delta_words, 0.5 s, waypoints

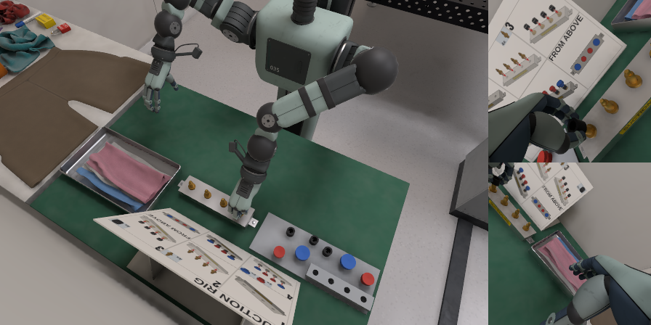R -237 627 608, 1 100 1, -50 1 -87, 81, tips 12 -11 103, 18 88 105, 4 90 105, -11 90 102. L -16 732 305, 3 100 0, 50 -1 87, 14, tips 13 -25 104, 20 -53 105, 5 -51 105, -8 -36 47. Base. Camera 802, -1 85 52, 100 1 0

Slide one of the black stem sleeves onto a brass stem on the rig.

R right 1 tipaway 0t500500500i500501499m499499501r500499500 L left 1 down 11 tipaway 0 close 14t501489497i499504499m500508496r500501501 B500500500
